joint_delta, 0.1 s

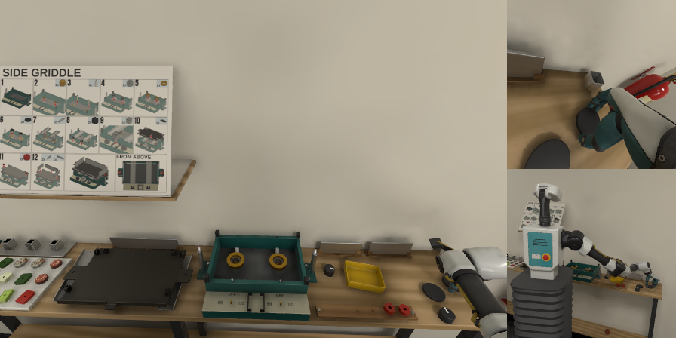R joints 18 52 49 27 -50 38, 384 -753 16, 0 0 -100, 50 -86 0, 52, tips 15 14 124, 23 80 126, 6 81 125, -10 40 62, -21 39 56. Torso joints 391. Base. Head -13 28. Camera 86 -27 680, 85 -20 -49, -23 -97 0

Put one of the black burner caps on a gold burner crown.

R501499499500500499485t501514498i499490499m500492499r500500496l500500497 B500500500
